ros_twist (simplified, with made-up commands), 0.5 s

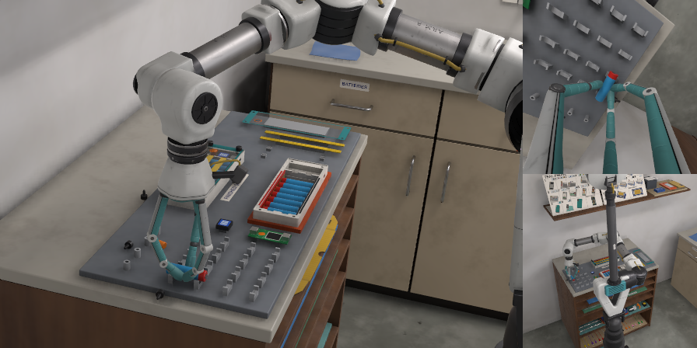R 551 127 35, -1 0 -100, -4 100 0, 10, tips 0 -22 199, 5 4 199, -4 5 199. Base. Camera 109 1169 757, 27 -86 -43, -94 -33 7

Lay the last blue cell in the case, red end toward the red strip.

twist: {linear: {x: -0.016, y: -0.127, z: 0.060}, angular: {x: 0.00, y: 0.00, z: 0.92}}
gripper: {position: 0.008}
thumb: {thumb_x: 0.000, thumb_y: 0.000, thumb_z: 0.000}
index: {index_x: 0.000, index_y: 0.000, index_z: 0.000}
middle: {middle_x: 0.000, middle_y: -0.002, middle_z: 0.000}
cmd_vel: {linear: {x: 0.000, y: 0.000}, angular: {z: 0.000}}
